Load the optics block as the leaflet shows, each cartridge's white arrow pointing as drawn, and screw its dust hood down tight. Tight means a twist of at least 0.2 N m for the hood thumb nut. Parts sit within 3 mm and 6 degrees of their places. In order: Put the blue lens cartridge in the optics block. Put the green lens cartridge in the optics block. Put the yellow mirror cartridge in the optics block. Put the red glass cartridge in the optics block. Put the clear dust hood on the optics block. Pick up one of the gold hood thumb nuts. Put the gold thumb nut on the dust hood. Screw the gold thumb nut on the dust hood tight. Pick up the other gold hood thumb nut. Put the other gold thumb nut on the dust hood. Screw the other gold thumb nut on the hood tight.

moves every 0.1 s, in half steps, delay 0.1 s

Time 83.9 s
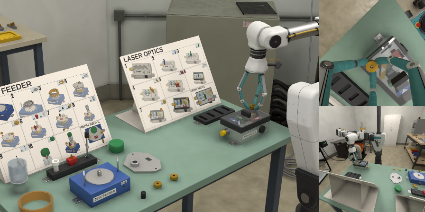C524 R594707713500600500432500427020t500484699i515506699m487511699e685625721

R497496499500648500500e501492497
R497496499501648502500
R497496499501648502500e506486494
R499496498501648502500
R500496500500648500500i480495493m517484492
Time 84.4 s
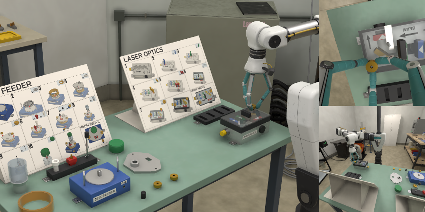C524 R594707713500600500402500521020t500484699i514506699m487511699e684622721

R500496500500648500500
R500496500500648500500e503492496
R500496500503648501500
R500496500503648501500e506484494
R502496499500648500500
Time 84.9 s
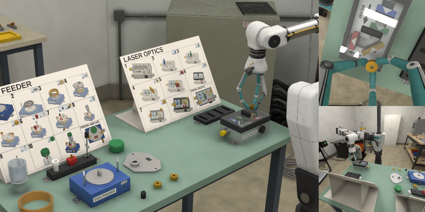C524 R594707713500600500467500594020t500484699i514507699m486510699e684620720

R502496499500648500500
R501496497500648500500e500488496
R501496497500648500500
R501496497502640499500
R501496497503602501500e504488495
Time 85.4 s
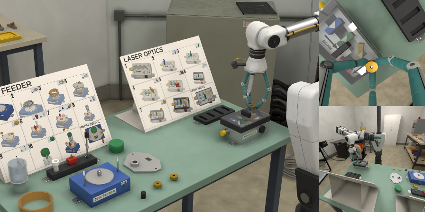C524 R594707713500600500556500583020t500484699i514507699m486510700e684618720

R503496496502558499500t500512496i483497495m515487494
Rt500514496i482496494m517486493
R501496497500508500500t500515495i481495493m519485492
R501496497
Ri482492493m520488492
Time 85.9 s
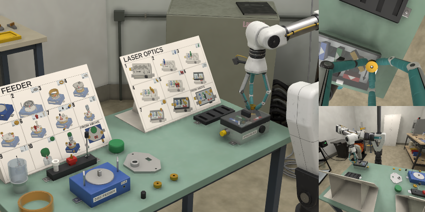C524 R594707713500600500587500550020t500484699i513509699m485509700e683616719

hold
R501496497500496500500t500507498i491496497m510494497
R501496497500488500500t500499500i499500500m500499500
R500496496500462500500i501501500m499500500
R500496496500422500500t500499500i501501500m499501500
R500498496500388500500t500499500i501501500m499501500e506516503
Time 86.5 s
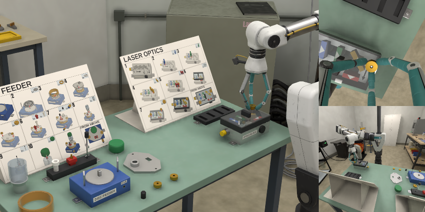C524 R594707713500600500581500559024t500482699i515510699m483509700e684617719

R501498497500370500500t500498500i502501500m498502500
R501498497500362500500t500497500i504502500m497502500
R499498498500360500500e506516503
R498498497500358500500t500498500i503500500
R498498497500358500500
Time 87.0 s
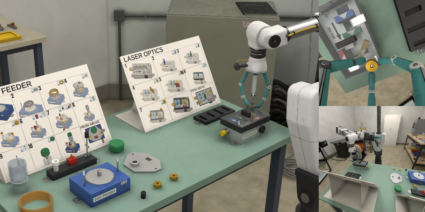C524 R594707713500600500503500600032t500478699i519512700m480511700e684620720

R500498496500358500500t500499500m500500499e505512502
R501498497502360499500
R501498497502360499500
R499498498502360499500
R499498498499358498500e504512503
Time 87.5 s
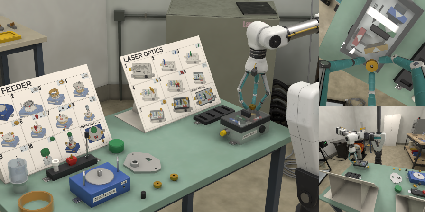C524 R594707713500600501419499558033t500477699i520512700m480511699e685623721

R499498498499358498500
R500496496499358498500t500499500
R500496496500358500500e507510501
R501498497500358500500
R499498498500358500500
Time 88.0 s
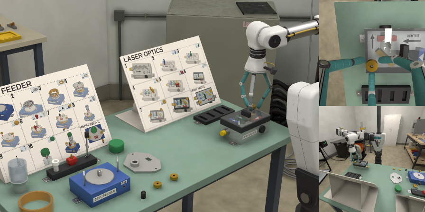C524 R594707713500600500407500464034t500476699i520512700m480511699e685624721

R498498497502360499500
R498498497502360499500e504514503
R500498496502360499500
R501496497500358500500e504508500
R501498497500358500500
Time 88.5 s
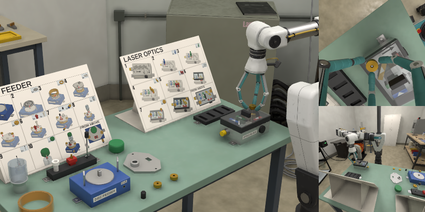C524 R594707713500600501478501402034t500476699i520512700m480511699e685627722

R499498498500358500500
R498498497500358500500e507510501
R498496497500358500500
R500498496502360499500
R501498497502360499500e503510501
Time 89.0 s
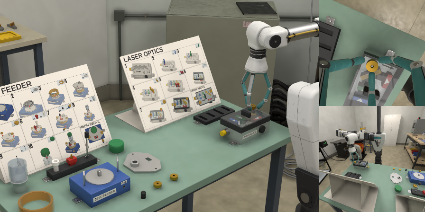C524 R594707713500600500570500428034t500476699i520512700m480511699e685629722

R501498497502360499500
R499496498500358500500
R499498498500382500500
R499498498500424500500e503506501
R499498498500464500500
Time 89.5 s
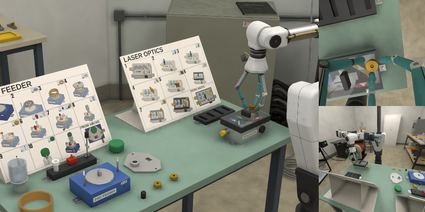C524 R594707713500600500599500512034t500476699i520512700m480511699e685631722

hold
hold
hold
R500496496500508500500t500502500i497498500m502499500
R500496496500516500500t500508500i496497500m504498500
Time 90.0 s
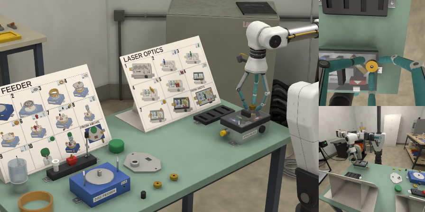C524 R594707713500600500598500521034t500476699i520512700m480511699e685630722

R501498497500530500500t500509500i496497500
R499498498500544500500t500504500i495497500m504498500
R499498498500574500500t500499500m504498500e503498498
R501498497500604500500i500501500m500500501
R500498496500626500500t500507498i492497497m506495498e503488496
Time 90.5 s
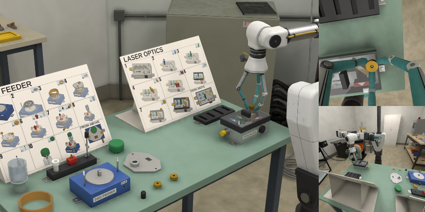C524 R594707713500600500600500491023t500482700i516507700m485510700e685630722

R500498496500636500500t500513496i485493494m513491494
R498498497502640499500t500515495i481490492m517489492
R500498496502640499500m516490494
R501496497500640500500t500510497i485493495m511492496e505494497
R501496497500640500500i485494495
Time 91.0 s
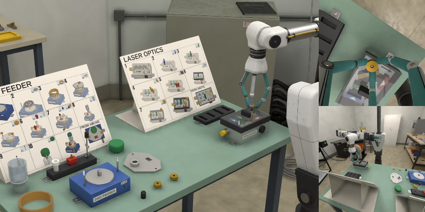C524 R594707713500600500559500420020t500484699i515507699m487510699e685628722

R501496497500642500500e503488496
R498496497500642500500
R498496497501642502500
R498496497501634502500e507490496
R500496496500598500500
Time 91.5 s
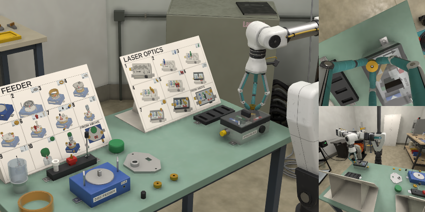C524 R594707713500600500457500410020t500484699i516506699m487510699e685626721

R498496497500556500500i484495495m510491496
hold
hold
Rt500511496i483494494m511491495
Rt500510497i484495495
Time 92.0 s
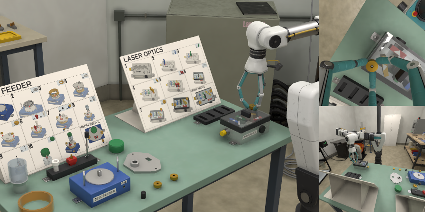C524 R594707713500600500430500429020t500484699i515507699m486510699e685625721

R498496497500508500500t500517494i476490490m519486491
R498496497500522500500t500526490i465484484m529480485
R498496497500536500500t500529488i462482481m533478483
R498496497500544500500i462482481
R498496497500548500500
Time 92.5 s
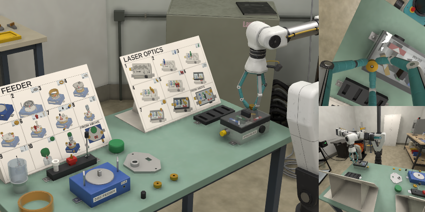C524 R594707713500600500422500438019t500485698i515507699m487509699e684625721

R498496497500550500500m532478483
R498496497500550500500
R498496497502550499500
R498496497503550501500i461484481m531477483e505496497
R498496497503550501500
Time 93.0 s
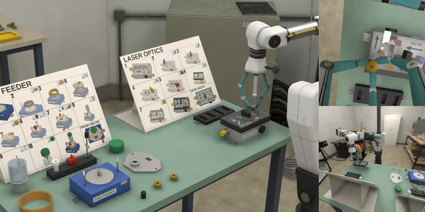C524 R594707713500600500404500471019t500485698i515506699m488510699e684625721

R498496497501550502500
R498496497500550500500
R498496497500550500500
R498496497500550500500i460486481m530476484
R498496497500550500500e505494497
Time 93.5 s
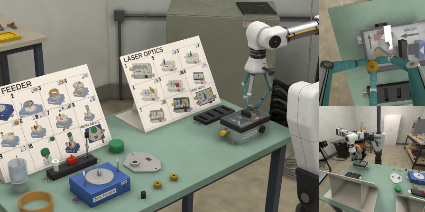C524 R594707713500600500400500505019t500485698i516505699m489511699e684624721

R498496497500550500500i459487481m528474484
R498496497500550500500
R498496497501550502500t501528489i459488482
R498496497501546502500
R498496497500536500500t501528489i459490482m526473484
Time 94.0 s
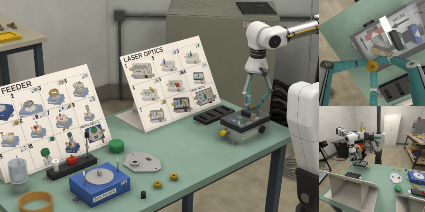C524 R594707713500600500406500534019t500485698i516505699m489511699e684623721

R498496497500528500500
R496496497500522500500t501527489i458491481m524471484
R498496497500518500500
R498498497500494500500t501527489i457492481m524470484
hold
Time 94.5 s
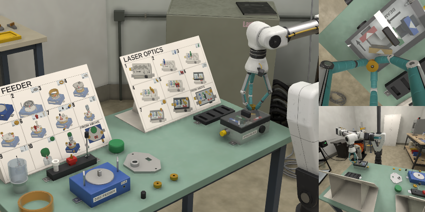C524 R594707713500600500413500549018t500485698i514504698m488512699e684623721

Rt501527489i460494482m525468483
hold
Rt501527489i461494483
R501496502502508499500t501528489i460493482m529468482
R501496502502518499500t501529489m529467482
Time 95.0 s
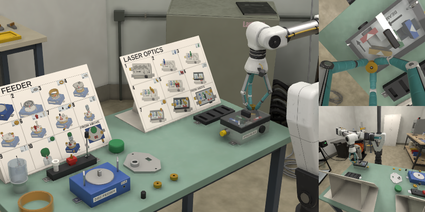C524 R594708713500600500411500545018t500485698i513505698m486511699e684623721

R501498502500530500500
R502498503500536500500t501528489i459494482m528466482
R504498503500538500500
R504498503502538499500t501528489i459497482m526464482
R504498503502536499500e505494497
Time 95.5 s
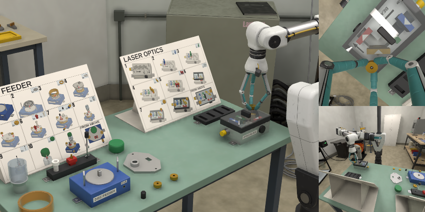C524 R594708713500600500422500563018t500486698i513503698m488513699e685623721

R501498497500500500500t501527489i458499482m524461482
hold
Rt501527489i458501483m523460482
R502498499
Rt501527489i459501483m524459481
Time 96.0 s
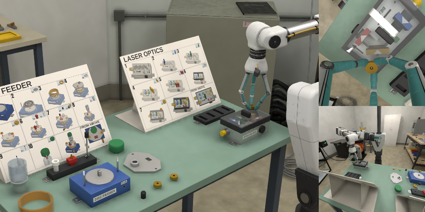C524 R594708712500600500422500562018t500486698i512504698m487513699e685623721

Rt501526490i461499484m525462482
Rt500513496i483496494m515485494
R502496499t500500499i500500501m500500501
R502494499t500499500i500501500m499500500
R500490500t500499500i500502500m497500500
R499474498t500498500i500502499
R499448498t500497500i501503499m497500500
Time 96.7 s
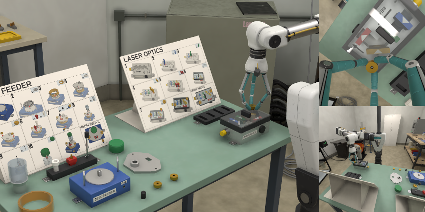C524 R594707713500600500422500562024t500483698i516504699m485515700e685622721

R479432487505480502500t500497500i501503499
R449430471512450505500i504504500m498500500
R417446454521418509500t500498501i504504501m498498500
R394468445525394511500t500498501m498498500e422478509
R381486438527382512500t500498501i501502501m498498500e412488510
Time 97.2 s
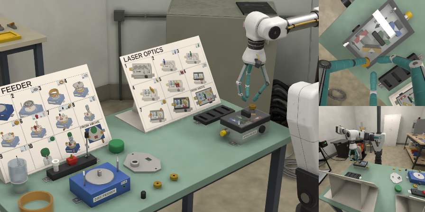C524 R585695709496600506408494538031t500479699i520510699m481514700e676617721

R375496437526376510500e409494509
R375498437526374506500t500499500i500501500e406500509
R374498437524372503500e399502504
R370498439522372499500e392504498
R369500438522372495500e383504492
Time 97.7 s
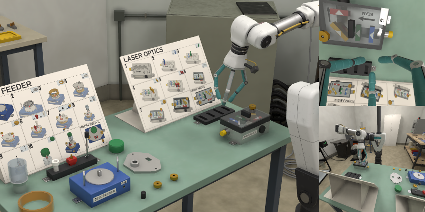C524 R562695699483598514409489461034t500477699i520511699m480512700e659615722

R368500440519372489500e380506486
R367498441516372487500e374510479
R367496441511372483500e363514468
R365498442508372477500e352520456
R367496441505374472500e341524440
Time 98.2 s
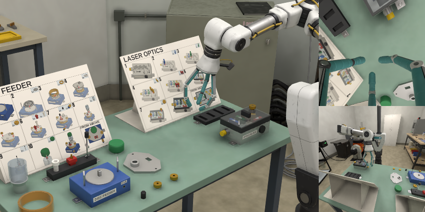C524 R533695686481598507482503402034t500477699i520511699m480512700e627616716

R369498442504376470500e335532425
R384498448501390472500e350532419
R407498456501410477500e376528420
R440498470501440486500
R467496482
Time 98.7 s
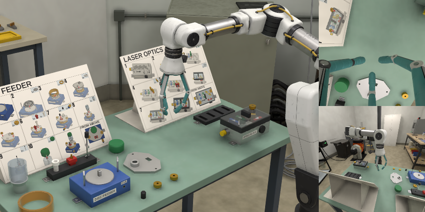C524 R510695676499600500556500417034t500477699i520511699m480512700e598621701

hold
R498498497500496500500
hold
hold
hold
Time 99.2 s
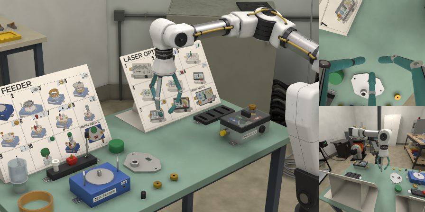C524 R508695674501600500564499423034t500477699i520511699m480512700e596622699

B500501500
B500507500
B499518500
B498531500
B497542500
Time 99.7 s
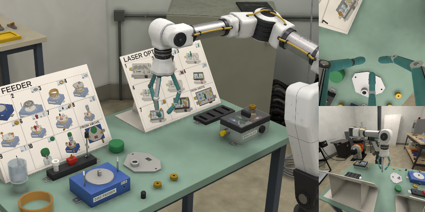C524 R504695671500600499564499423034t500477699i520511699m480512700e590622694

B497551500
B497558499
B497563499
B496566500
B496566500
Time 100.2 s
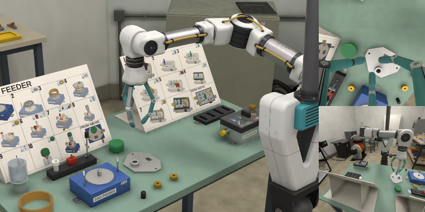C524 R478695650501600500563499423034t500477699i520511699m480512700e566622674

B496565500
B496561500
B497555500
B498546500
B498536500
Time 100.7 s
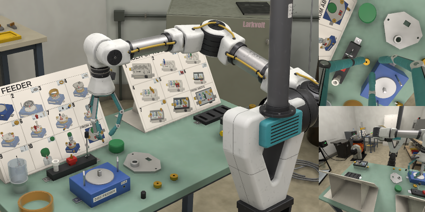C524 R454695630501600500563499423034t500477699i520511699m480512700e544622655

R506496503 B498525500
B499513500
hold
hold
hold
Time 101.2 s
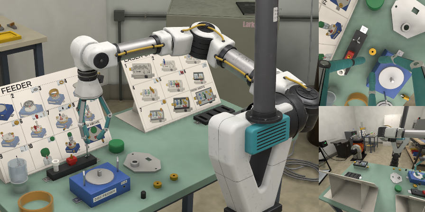C524 R450695626501600500563499423034t500477699i520511699m480512700e540622652

hold
hold
hold
hold
hold
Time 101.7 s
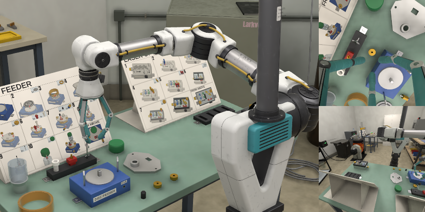C524 R450695626501600500563499423034t500477699i520511699m480512700e539622651

R501502497
R500520496500496500500
R501540493500492500500
R501562493501490502500
R502576495501490502500
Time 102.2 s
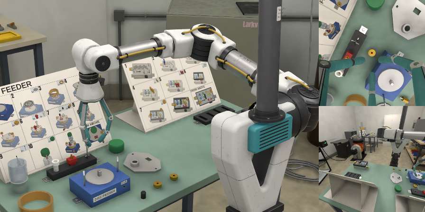C524 R450700626500600500566499425034t500477699i520511699m480512700e538625652

R502582495e499542510
R501584497e494542506
R500574496e492536502
R500562496
R501540497
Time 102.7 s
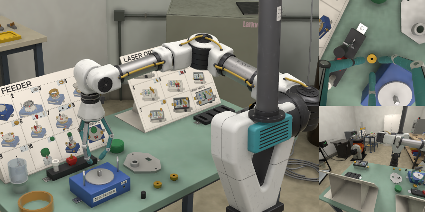C524 R450716625500600500568500427034t500477699i520511699m480512700e538633653

hold
hold
hold
hold
R499514498
R499528498
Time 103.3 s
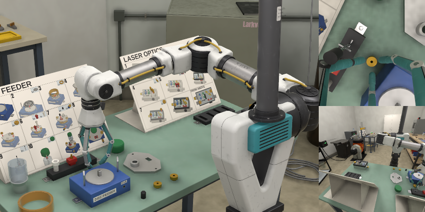C524 R450719626500600500568500427034t500477699i520511699m480512700e538634653

R499540498
R498538497502502499500
R500528496
hold
R501504497
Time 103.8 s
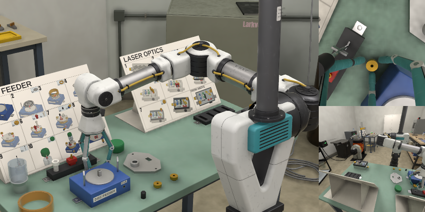C524 R450726625500600500567500426034t500477699i520511699m480512700e537638653

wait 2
Rm500499500
Rt500502500i498499500m502498500
R499500498500500500500t500504500i496498500m504497500
Rt500504500i496498500m504497500
Rt500504500i496498500m504498500
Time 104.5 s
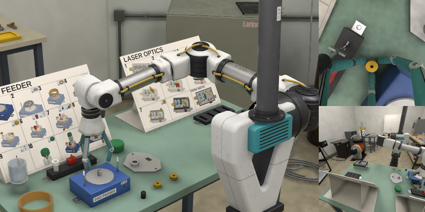C524 R450726625500600500567500426026t500481699i517510699m483510699e537639653

Rt500504500i496498500m504498500
Rt500504500i499500500m504498500
Rt500504499i494496498m506496498
R501500497t500509497i487492495m513493495
R501496497t500513495i482489493m517490493
R501474497
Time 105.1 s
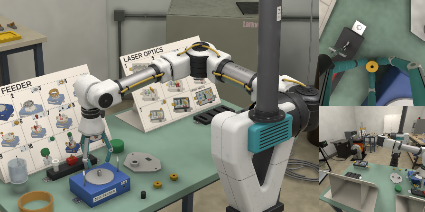C524 R450726625500600500567500426020t500484699i514509699m486508699e537639653

R501446497e503470498
R499414498t500511496e504452495
R501396497e506446494
R501384497e508444493
R506382499e513442495
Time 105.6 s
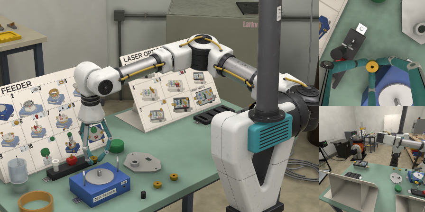C524 R450713626500600500567500426020t500484698i514509699m486508699e538632653

R529386507504496503500
R556396519506494506500
R593426535510490510500
R621456549513486516500e634466576
R640480555514484517500e658480582
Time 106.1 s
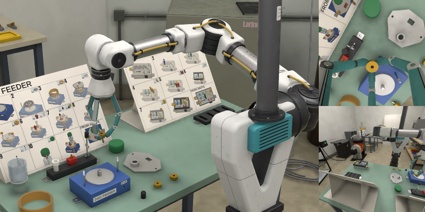C524 R462692631494600505570508429020t500484698i514509699m485508699e553619660

R650494556514484517500e671492577
R650500556513484516500e671506565
R648502557512482514500e679514554
R648504557509482509500e678520541
R647502558507482505500e680526528
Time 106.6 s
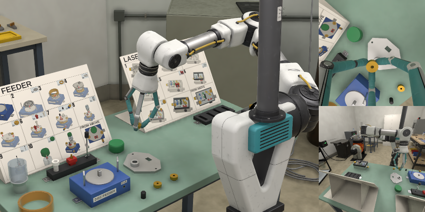C524 R488692643482598512576522439020t500484698i514509699m485508699e581619672

R647504558505484502500e677530514
R645506559503484498500e675536501
R644504562501484493500e671538490
R644504562499484489500e664536478
R642504563495484487500e652538468
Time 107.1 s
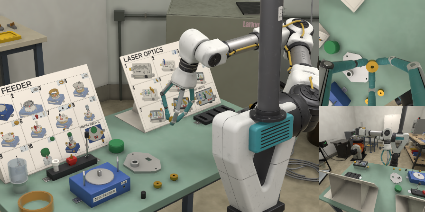C524 R518693656480597513582524449020t500484698i514509699m485508699e616624675

R641506561493484483500e639536462
R641506561492484482500e627538457
R640506562492482482500e618540453
R640504562492482482500i483490493m517491493e607536450
R640504562492482482500
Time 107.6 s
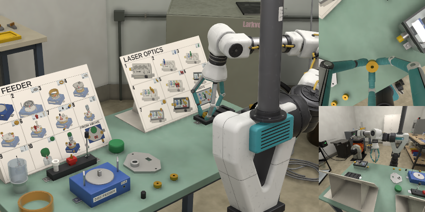C524 R550695670490599505590512459020t500484698i514509699m486508699e649633665

R640506562493484483500
R632510557493486483500
R602522544495488487500
R566532528
R532528512
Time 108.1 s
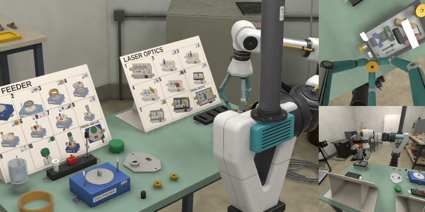C524 R575699681499600500595501468020t500484698i514509699m486509699e663640657

R514516504
hold
R501498497501500497500
hold
hold
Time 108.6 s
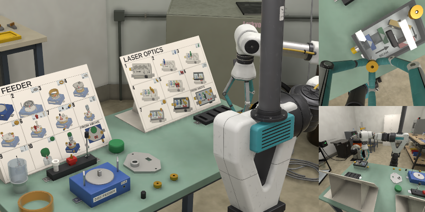C524 R577701682500600500595500468020t500484698i514509699m486509699e664641656

R498498497
R498500497
R496504497
R496508497
R496510497
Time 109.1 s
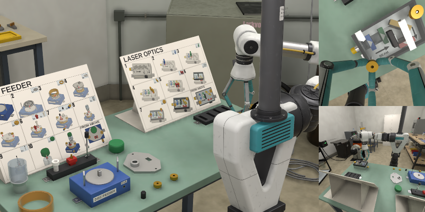C524 R577702682501600500595499468020t500484698i514509699m486509699e663641656

R496512497501500502500
R496512497
R498512497
R501512497
R503512496
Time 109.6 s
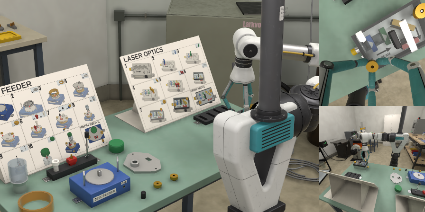C524 R576705682500600500595500468020t500484698i514509699m486509699e664642656

R499498498
hold
R496488497
R498492497t500510497
hold
